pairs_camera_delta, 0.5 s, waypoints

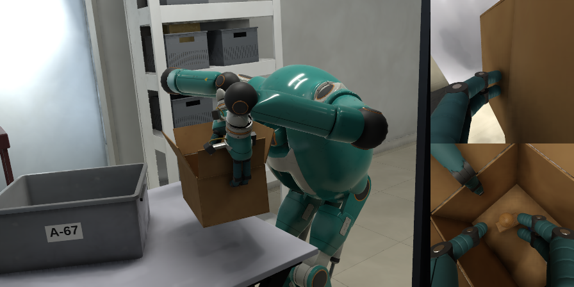R 35 53 1147, -1 95 -32, -91 13 40, 41, tips 0 -30 145, 12 29 147, -12 29 146. L 52 86 1062, -1 77 63, -30 -61 74, 0, tips 0 9 145, 12 -9 146, -12 -8 146. Camera 1295, -8 -97 -25

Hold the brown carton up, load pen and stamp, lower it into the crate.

R: position x=+19 y=-184 z=+43 rotation rx=-1.9 ry=-2.7 rz=+0.9 grip=+1 thumb thumb_x=+0 thumb_y=-1 thumb_z=+0 index index_x=+0 index_y=+0 index_z=+0 middle middle_x=+0 middle_y=+0 middle_z=+0 | L: position x=-7 y=-20 z=+0 rotation rx=+0.2 ry=-2.0 rz=-0.3 thumb thumb_x=+0 thumb_y=-17 thumb_z=-10 index index_x=+0 index_y=+12 index_z=-5 middle middle_x=+0 middle_y=+15 middle_z=-7
